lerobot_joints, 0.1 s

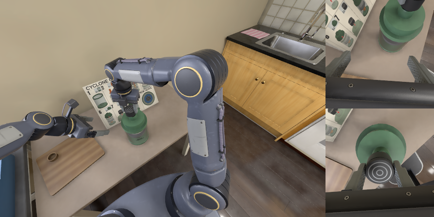R joints -35 35 -12 83 -12 71 61, 478 -45 262, 0 0 -100, -53 -85 0, 51. L joints 27 16 35 114 6 32 -63, 458 113 247, 31 -54 -78, -86 -50 0, 110. Torso joints 498. Base. Camera 44 -30 748, 59 -26 -76, -40 -92 0
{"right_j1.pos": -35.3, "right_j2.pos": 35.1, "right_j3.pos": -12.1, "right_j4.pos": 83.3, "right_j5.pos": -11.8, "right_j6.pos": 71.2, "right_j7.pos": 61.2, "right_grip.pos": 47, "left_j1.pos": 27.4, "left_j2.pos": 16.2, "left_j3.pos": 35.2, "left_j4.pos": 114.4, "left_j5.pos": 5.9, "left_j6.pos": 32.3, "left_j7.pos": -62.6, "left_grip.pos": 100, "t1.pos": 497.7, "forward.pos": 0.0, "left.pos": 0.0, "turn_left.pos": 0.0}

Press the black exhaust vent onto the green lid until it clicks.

{"right_j1.pos": -35.2, "right_j2.pos": 35.0, "right_j3.pos": -12.1, "right_j4.pos": 83.6, "right_j5.pos": -11.9, "right_j6.pos": 70.9, "right_j7.pos": 61.2, "right_grip.pos": 35, "left_j1.pos": 27.5, "left_j2.pos": 16.3, "left_j3.pos": 35.2, "left_j4.pos": 114.4, "left_j5.pos": 5.9, "left_j6.pos": 32.3, "left_j7.pos": -62.6, "left_grip.pos": 100, "t1.pos": 497.8, "forward.pos": 0.1, "left.pos": 0.0, "turn_left.pos": 0.0}
